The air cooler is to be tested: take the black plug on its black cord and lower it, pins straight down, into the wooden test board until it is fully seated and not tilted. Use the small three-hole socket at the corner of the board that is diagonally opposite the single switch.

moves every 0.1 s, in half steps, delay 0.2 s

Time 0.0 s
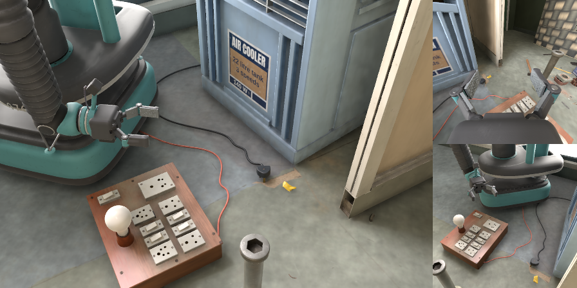C545 R464653415599507491492490401096e412553407

hold
R507504503499496503500
R514510508500488504500
R524518513501478509500
R531524517498472513500
R536526518496468516500
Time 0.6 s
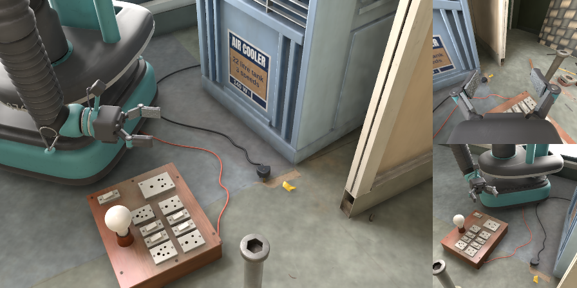C545 R467655417599510500501490400096e413553408

R536526518497468518500
R536524518495468519500
R536524518493470520500
R537526520492470521500
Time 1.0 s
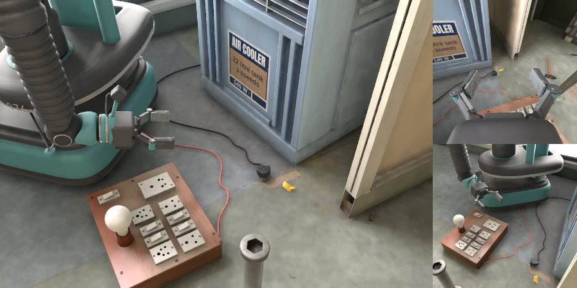C545 R475661421595523522525489404096e418551412

R536524521491470520500
R535524519489472521500
R535524519489472521500
R536522518487474522500
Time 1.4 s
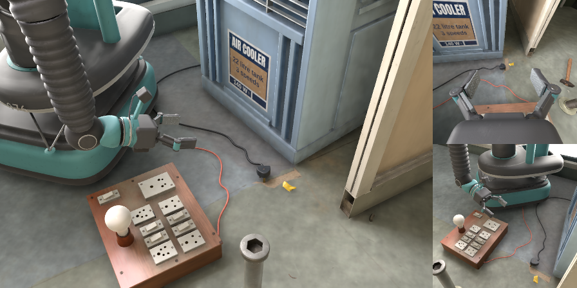C545 R482666425583538540547488413096e424549417

R535522516486474523500
R534522517483474522500
R534524517482476520500
R535522516482476520500
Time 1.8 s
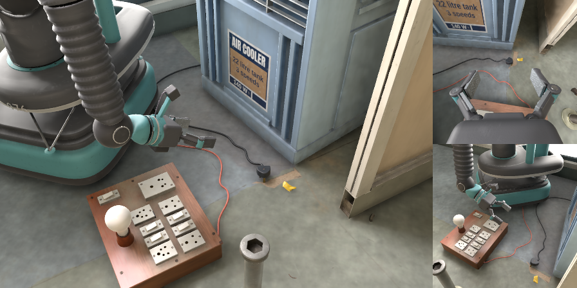C545 R490671429567555550565488425096e432547424

R535522516479476520500
R535522516478478518500
R536522518478478518500
R538522517475478517500
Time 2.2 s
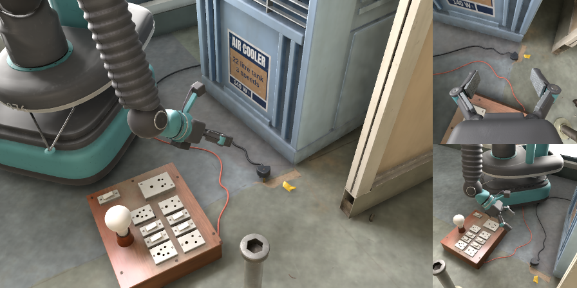C545 R497675432551569551577488438096e438547429

R537522515474480515500
R537524515473480514500
R538524517473480514500
R538524517472480512500
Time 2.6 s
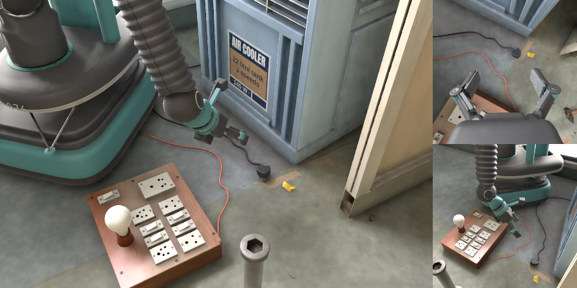C545 R506681436533584542589488455096e448548440

R540524516471480510500
R540526516470480509500
R540528516469480507500
R541530515470478504500
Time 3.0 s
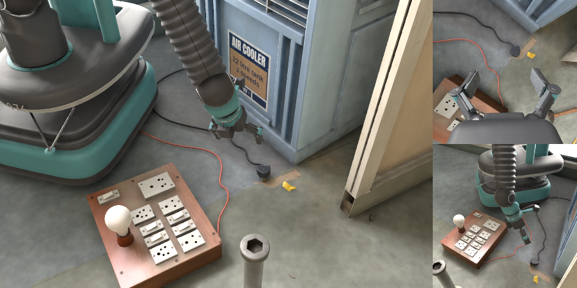C545 R513686439522593530595488470096e454550446

R542532517470478501500
R540538516469478500500
R537542515470478497500
R529542510475480497500
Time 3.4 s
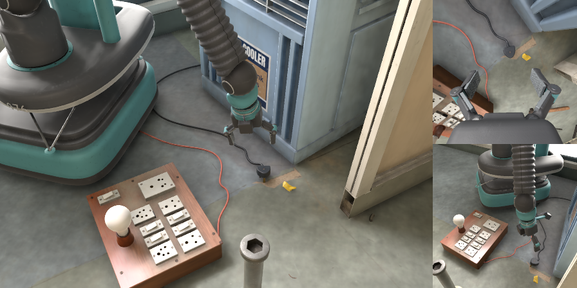C545 R523694443516598509598485491096e463557458

R519536508480484498500
R509526504486490497500
R503516501492494498500
R499508498
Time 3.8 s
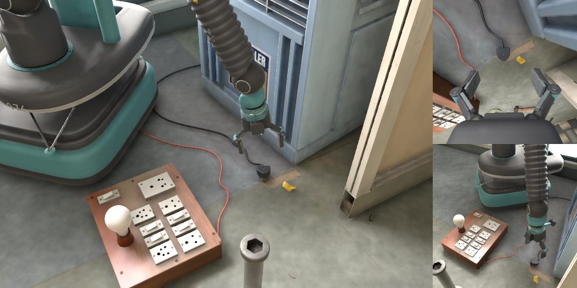C545 R527701445517598497598483505096e467562462

R500502500499498498500
hold
hold
R503512501494502506472
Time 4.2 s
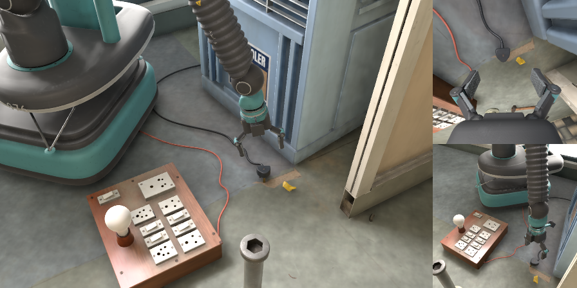C545 R528703445518598495598482508096e468564463

R507524500490504511500
R509536499486504515500
R510544497482506517500
R509550495481506516500
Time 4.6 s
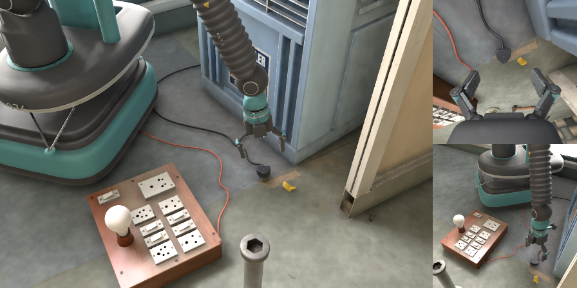C545 R529708445512599488599489506096e471569465

R507548491483504515500
R504544491
R501538495
R501528495
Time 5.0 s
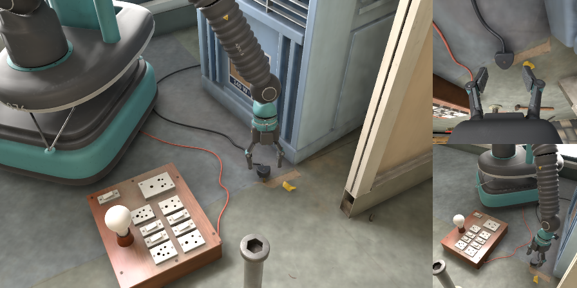C545 R530717443501597478600500504068e475579468

R501518495
R501510497
hold
hold
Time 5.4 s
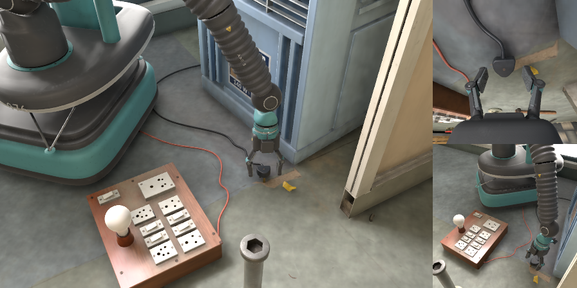C545 R530722442501597478600500504068e477586468

R500498500500500500460
R500498500498500501460
R500498500500500500460
R498500501500500500460
R500500500500500500460
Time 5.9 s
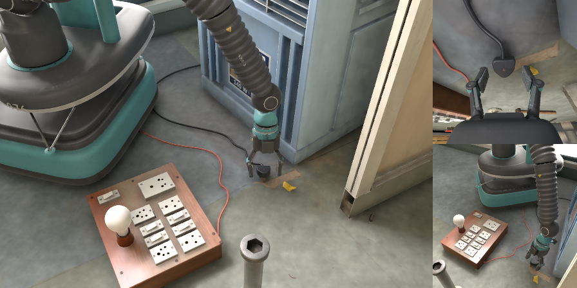C545 R531723442501597477600500504052e477586468

R500500500500500500462
hold
hold
R496482498502506496500
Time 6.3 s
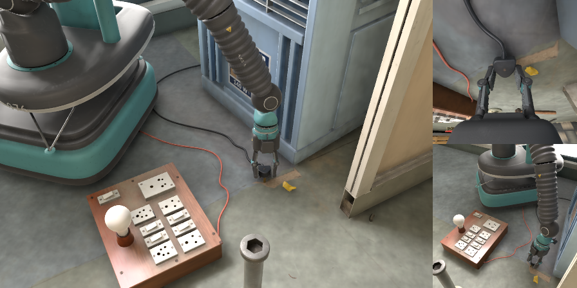C545 R530722442501597477600500504037e477586468

R490464494506512494500
R485446486509518488500
R475440478511522484500
R468436466512524481500
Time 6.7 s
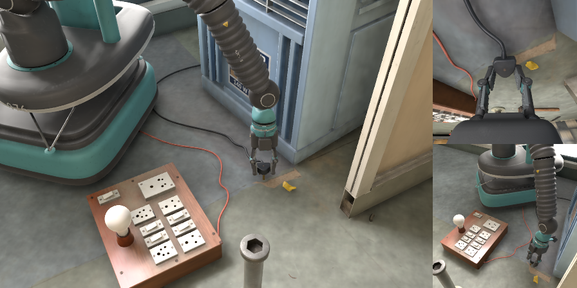C545 R528716441504598481600495496037e475578466

R463440454513526478500
R457446444511528479500
R453452437510530482500
R448458433507532484500
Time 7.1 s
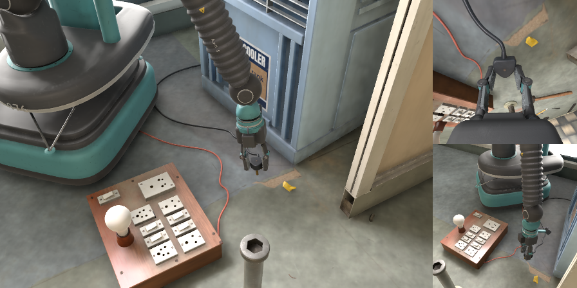C545 R521703432516598487595481476037e466563456

R445464428506534487500
R442470423505534492500
R440476419504536500500
R439482422505536504500
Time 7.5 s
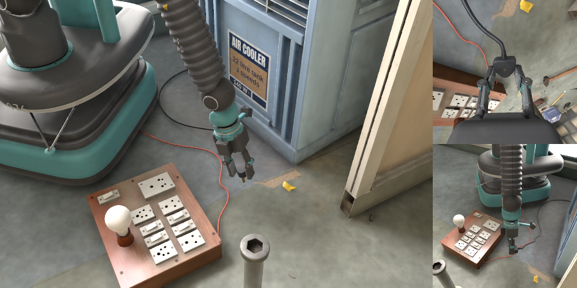C545 R509696416522597487584474453037e456554446

R442488425507534508500
R443494427509534511500
R445498428511534514500
R446502432513532513500
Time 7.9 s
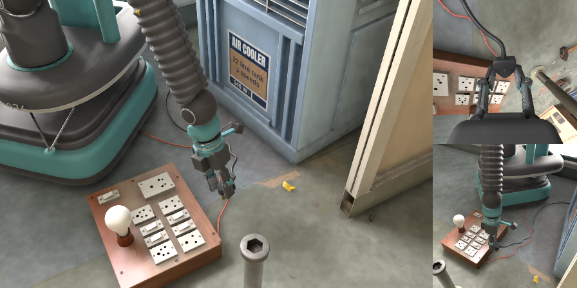C545 R497693400514598488570481431037e449553437

R447508434513530513500
R450516439514528512500
R456522445515526510500
R465528458509518504500
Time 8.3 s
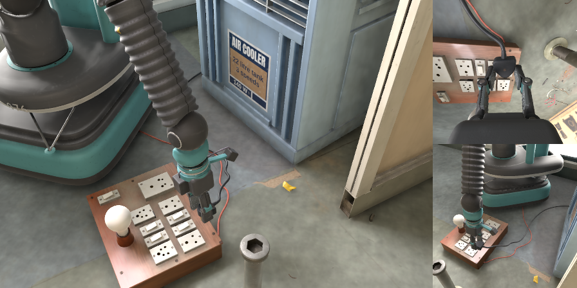C545 R486695385502600496554495416037e444558426

R477530469503508501500
R488522484
R497512495
R500504500
